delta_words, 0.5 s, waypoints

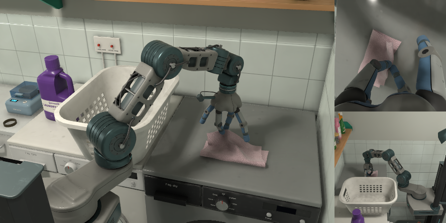R 189 733 1097, -3 100 -4, 65 5 75, 0, tips 0 -8 159, 97 0 156, 0 10 160, -97 0 156. Camera 811, -2 51 86, 100 3 0

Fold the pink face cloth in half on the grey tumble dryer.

R right 1 down 4 away 6 tipnear 1 cw 1 tipleft 1t500518490i500500500m500473483r500500500
